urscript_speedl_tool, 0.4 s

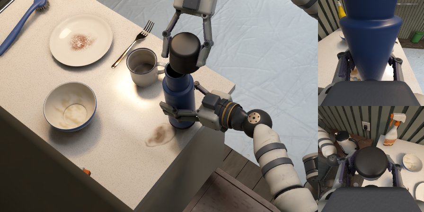R -31 880 586, -27 61 -74, -94 0 34, 70. L -62 1074 591, -82 26 50, 52 0 85, 72. Camera 1204, -9 88 46, 100 10 0

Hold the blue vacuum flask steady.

speedl(in_tool([-0.019, -0.001, 0.012, 0.00, 0.00, 0.00]), a=5) # right
rq_move(126) # right
speedl(in_tool([-0.007, 0.045, -0.029, -0.08, 0.01, 0.02]), a=5) # left
rq_move(122) # left
